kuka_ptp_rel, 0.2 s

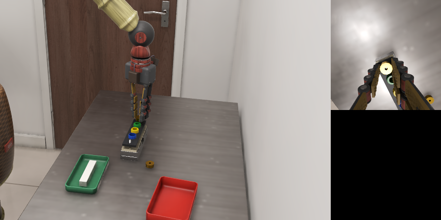R joints -5 24 28 82 0 45 120, 653 56 91, 0 0 -100, 91 -42 0, 24. Torso joints 243. Camera 821 -1221 747, -6 89 -45, 99 9 5

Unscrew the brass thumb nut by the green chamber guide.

PTP_REL {A1 -0.01, A2 0.09, A3 0.01, A4 -0.19, A5 0.09, A6 0.13, A7 -25.52}
GRIP(20.6)
